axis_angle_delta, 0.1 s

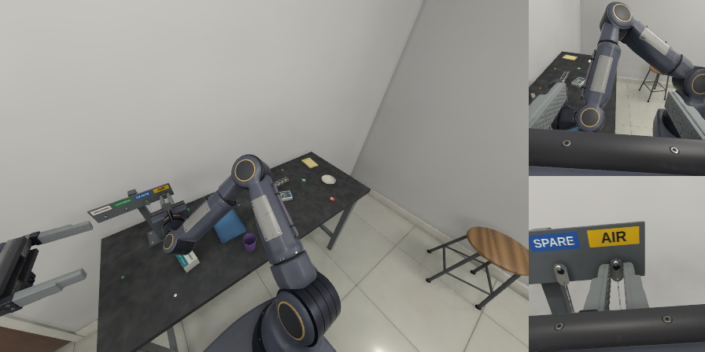R 640 -60 269, 99 -11 -1, -11 -99 0, 14. L 393 110 452, -12 -98 -15, -99 11 5, 110. Base. Camera 38 -54 780, 58 -49 -65, -64 -77 0

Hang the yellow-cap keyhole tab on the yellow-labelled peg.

right position: 0.0 0.0 0.0; rotation: 0.48 -0.81 0.34 0.1; gripper: 2.9
left position: 0.0 0.0 0.0; rotation: 0.43 -0.90 0.04 0.1
base: 0.0 0.0 0.0
